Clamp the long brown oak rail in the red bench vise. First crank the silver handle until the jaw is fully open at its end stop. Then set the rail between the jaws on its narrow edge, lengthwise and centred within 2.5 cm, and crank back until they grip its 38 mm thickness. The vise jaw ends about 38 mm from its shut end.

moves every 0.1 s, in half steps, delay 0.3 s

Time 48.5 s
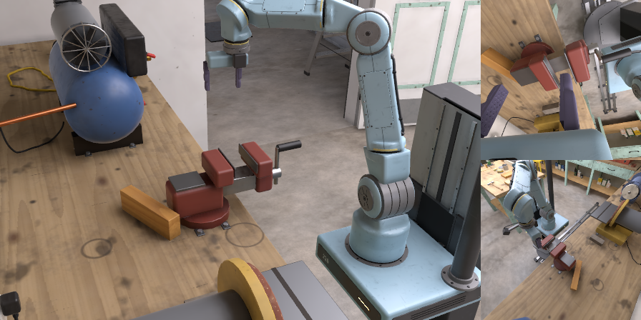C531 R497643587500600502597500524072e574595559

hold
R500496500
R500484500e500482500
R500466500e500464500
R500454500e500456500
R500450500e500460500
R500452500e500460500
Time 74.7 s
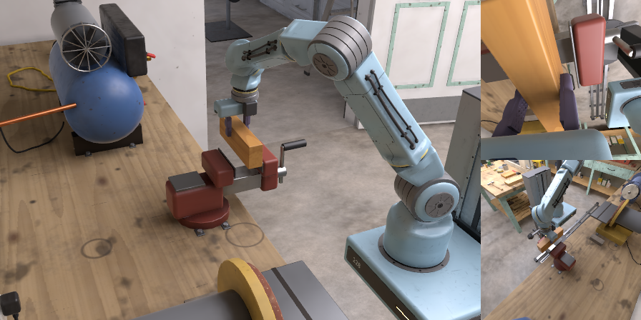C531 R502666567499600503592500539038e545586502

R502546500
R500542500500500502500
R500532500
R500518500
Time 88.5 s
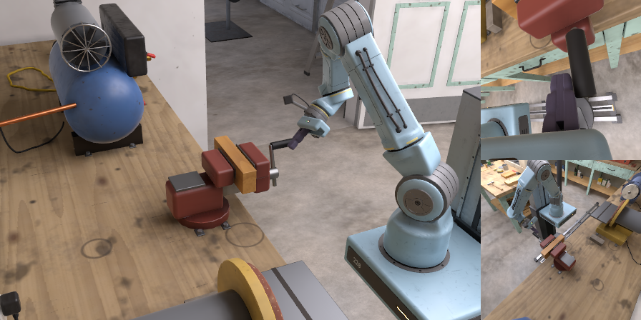C531 R532683579437561452464532588000e555593551

R486602529
R500602496
R510602469e460566523
R520594446
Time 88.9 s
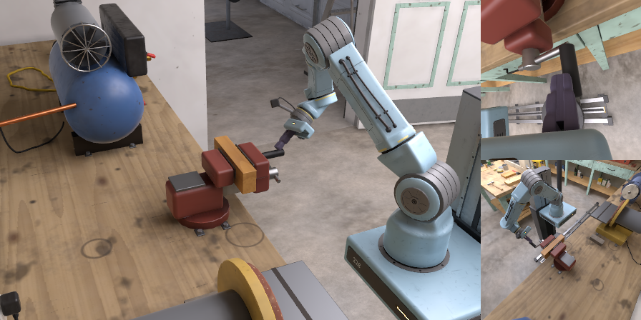C531 R526698593437561452464532588000e548609564

R525580432
R531564415
R536544405
R536508401
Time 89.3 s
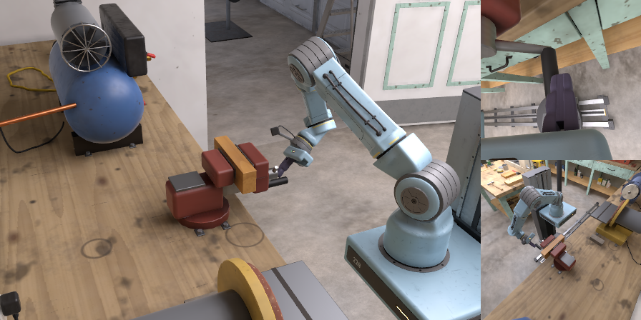C531 R529719585437561452464531588000e541621568

R536470405
R531438417e500442450
R526416428
R516402449
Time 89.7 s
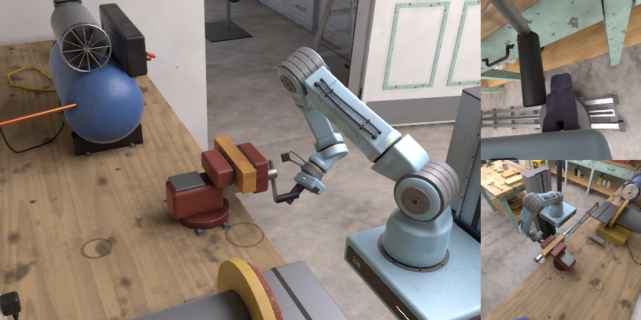C531 R536725566437561453464531588000e537621564

R508392469
R494392500
R482398530
R471414559e547446460
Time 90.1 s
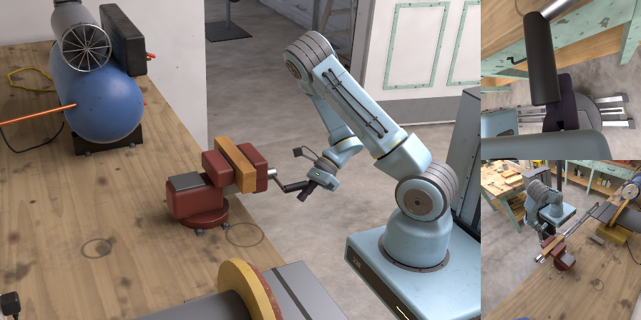C531 R541707554437562453465531588000e543602551

R464428577e531472483
R459446590
R458462600
R460496598
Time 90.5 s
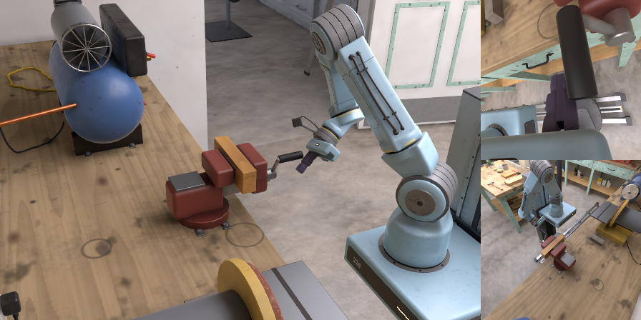C531 R537688562437561452464532588000e553589542

R460528596
R466560581
R475582562
R485600533
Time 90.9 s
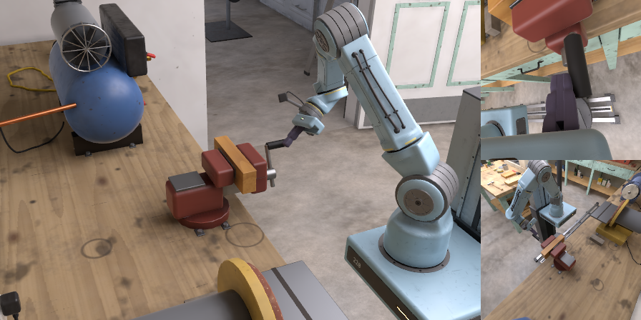C531 R529684582438561452464532588000e552596552

R493604509e459578541
R501588490
R507566481
R507536485
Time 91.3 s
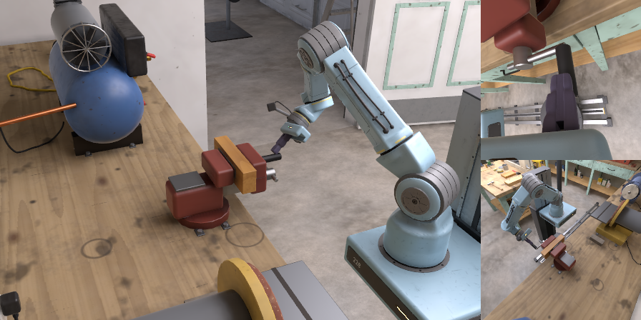C531 R524702592437561452464532588000e544612564

hold
hold
R500500496
hold
